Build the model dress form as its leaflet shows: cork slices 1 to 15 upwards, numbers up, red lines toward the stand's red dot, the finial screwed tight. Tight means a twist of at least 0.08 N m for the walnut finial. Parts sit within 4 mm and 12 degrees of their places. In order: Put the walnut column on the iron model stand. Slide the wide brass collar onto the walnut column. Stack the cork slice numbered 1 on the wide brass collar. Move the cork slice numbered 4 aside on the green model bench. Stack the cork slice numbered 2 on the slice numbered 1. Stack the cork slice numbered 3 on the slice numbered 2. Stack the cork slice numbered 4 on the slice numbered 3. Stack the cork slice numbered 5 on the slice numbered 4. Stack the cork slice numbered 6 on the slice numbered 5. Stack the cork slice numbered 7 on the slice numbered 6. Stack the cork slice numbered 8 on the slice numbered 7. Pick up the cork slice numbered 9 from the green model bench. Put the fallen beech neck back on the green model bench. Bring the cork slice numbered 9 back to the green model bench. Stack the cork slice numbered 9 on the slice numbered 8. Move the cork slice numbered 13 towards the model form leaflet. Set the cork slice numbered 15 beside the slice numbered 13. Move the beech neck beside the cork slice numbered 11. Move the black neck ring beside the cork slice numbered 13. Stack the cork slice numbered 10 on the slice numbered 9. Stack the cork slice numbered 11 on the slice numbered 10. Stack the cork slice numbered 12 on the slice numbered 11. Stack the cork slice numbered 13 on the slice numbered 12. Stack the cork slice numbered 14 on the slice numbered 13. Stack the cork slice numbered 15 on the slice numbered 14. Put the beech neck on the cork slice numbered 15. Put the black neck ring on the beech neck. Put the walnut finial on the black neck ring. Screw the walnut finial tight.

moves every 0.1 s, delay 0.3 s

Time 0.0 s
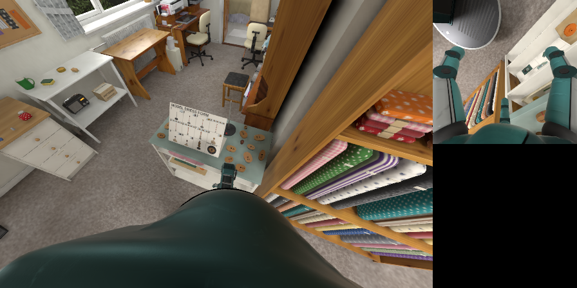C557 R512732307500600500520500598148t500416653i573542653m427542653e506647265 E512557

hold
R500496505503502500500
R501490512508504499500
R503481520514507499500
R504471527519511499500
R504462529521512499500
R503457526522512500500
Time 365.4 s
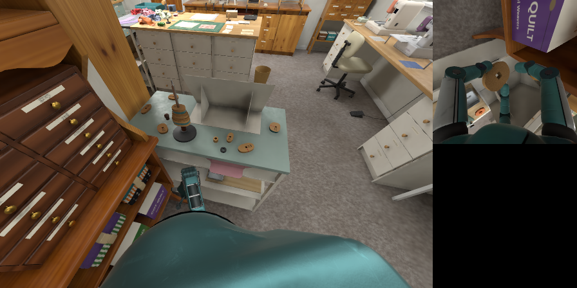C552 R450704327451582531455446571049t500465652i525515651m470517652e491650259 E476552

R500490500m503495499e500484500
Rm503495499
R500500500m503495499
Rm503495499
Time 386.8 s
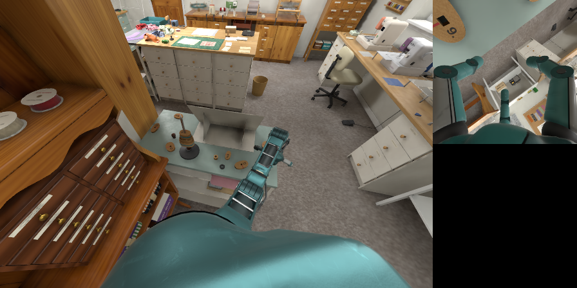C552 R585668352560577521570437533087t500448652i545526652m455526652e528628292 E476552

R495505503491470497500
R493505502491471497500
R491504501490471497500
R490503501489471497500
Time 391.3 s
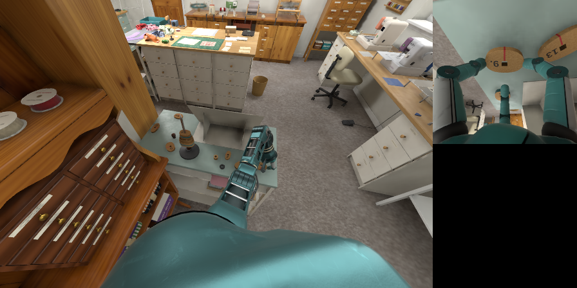C552 R566679357508598519437490577068t500454652i538522652m469518651e522624300 E476552

R500498500
hold
hold
R505494503503506499500
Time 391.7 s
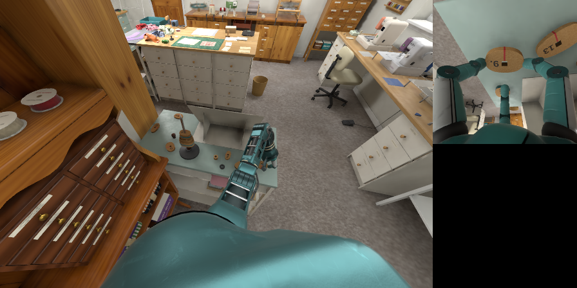C552 R566676357508598519437490577068t500454652i538522652m469518651e522623300 E476552

R511488507507512498500
R518481512511519497500
R524476515514524496500
R526471517517525496500
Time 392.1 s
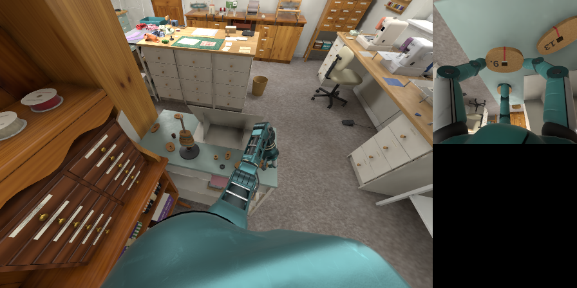C552 R567674358510597522442488580068t500454652i538522652m469518651e523623301 E476552

R525468519519524496500
R523466522520523496500
R521464526522521496500
R518462528524519497500
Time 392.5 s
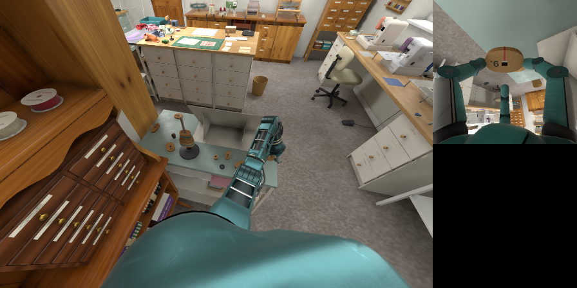C552 R578663365525590537470471591068t500454652i538522652m469518651e527619303 E476552

R514460529526518498500
R510458530527516500500
R505458530527515501500
R500456530527514503500
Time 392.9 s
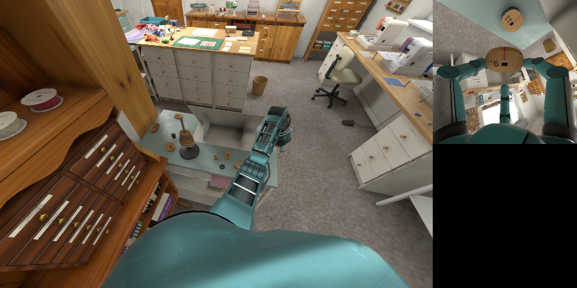C552 R587647377543573553495443582068t500454652i538522652m469518651e530614305 E476552

R496456530528513505500
R491456529528512507500
R487458527527511508500
R482459524527510511500
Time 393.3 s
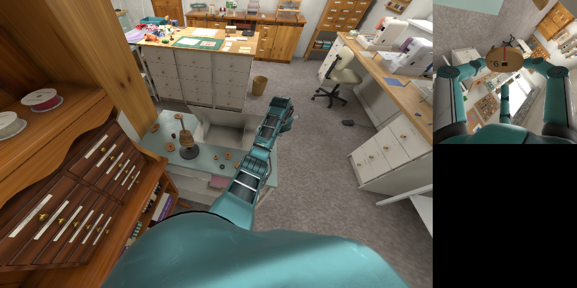C552 R589628390555550567513416552068t500454652i538522652m469518651e530610307 E476552

R478461522526510514500
R473464520524509516500
R470467518523508518500
R465471517521507521500
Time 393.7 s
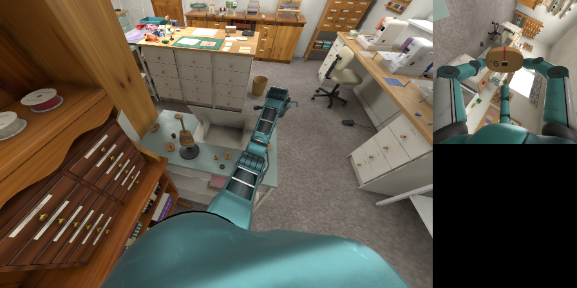C552 R583609402562530573532406512068t500454652i538522652m469518651e528608310 E476552

R461475515519506524500
R457480513516506526500
R453486511513505527500
R448491509509504528500
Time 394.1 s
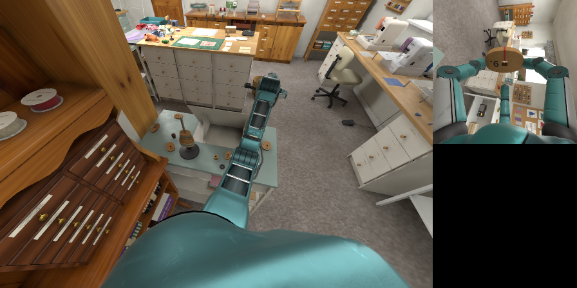C552 R569595410563524574557421477068t500454652i538522652m469518651e524607313 E476552

R445496507505503529500
R443500503501502529500
R442503500498502529500
R442506496495502527500
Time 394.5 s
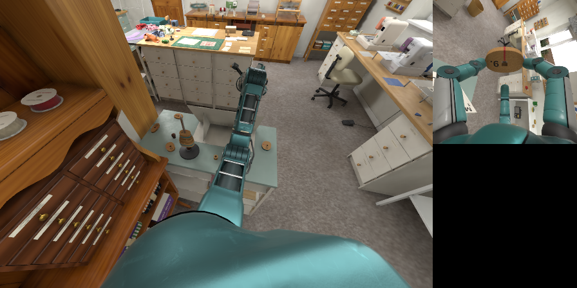C552 R548590414556537574580455461068t500454652i538522652m469518651e517605316 E476552

R442509493493501525500
R443511489490501523500
R445511486487502522500
R446511482485502520500
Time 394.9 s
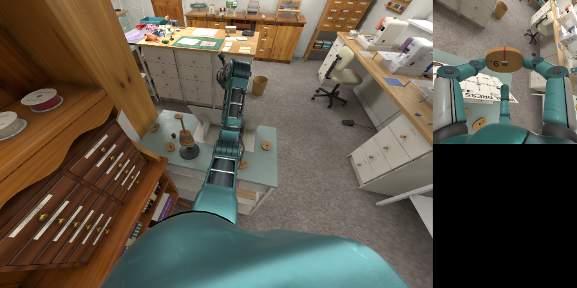C552 R522593414539560570591489459068t500454652i538522652m469518651e509603319 E476552

R447512479483502518500
R449512475481503516500
R451512471480504515500
R454511467478505513500
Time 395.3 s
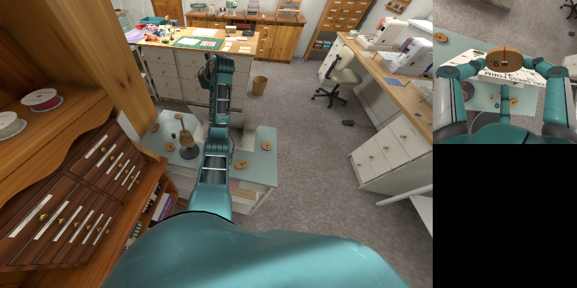C552 R498598406519581556590509457067t500454652i538522652m469518651e501601321 E476552

R456510464476505511500
R458509461474506508500
R462508460474507505500
R470505466477507503500
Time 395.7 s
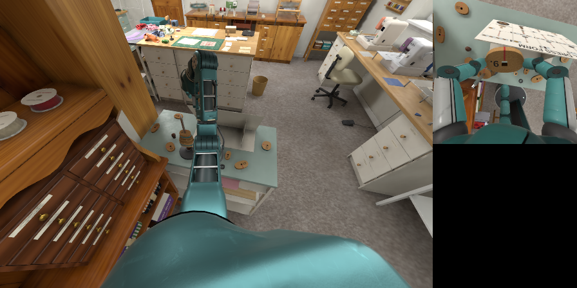C552 R477604393503596527584512448067t500454652i538522652m469518651e493599322 E476552

R478503473481506501500
R487501484488504500500
R493500492493502500500
hold
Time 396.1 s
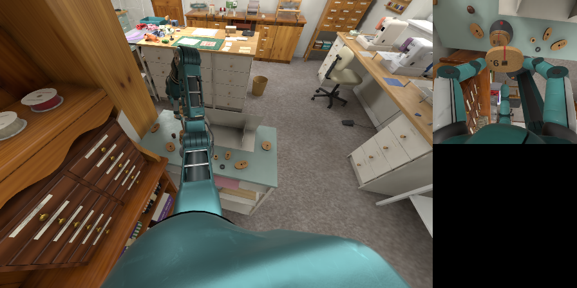C552 R462607376497600492578497438067t500455652i538522652m469518651e485596323 E476552

R499500500499500500500
hold
hold
hold
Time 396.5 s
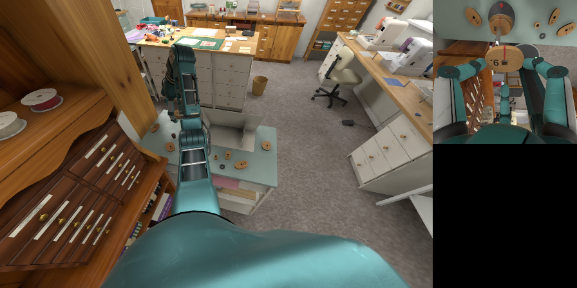C552 R459607373497599483576491436067t500455652i538522652m469518651e482594323 E476552

R497502505501500500500
R495503510502500499500
R494504511503500499500
R494504509
R497503506
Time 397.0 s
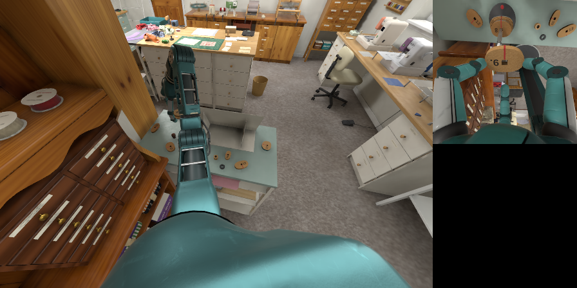C552 R458608374497599484576491436067t500455652i538522652m469518651e482593324 E476552

R499502503501500500500t500506500i492495498
R500503501
R500505500
R500507500
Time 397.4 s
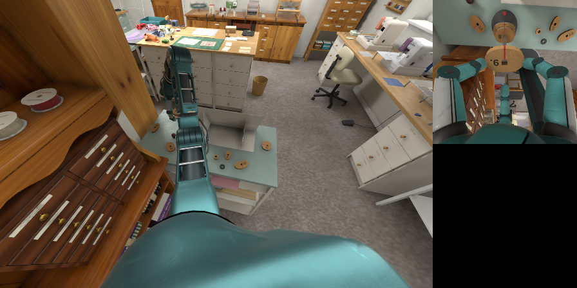C552 R456609378498599486576492436067t500455652i538522652m469518651e481592324 E476552

R500509500
R500511500
R500512500
R500514500
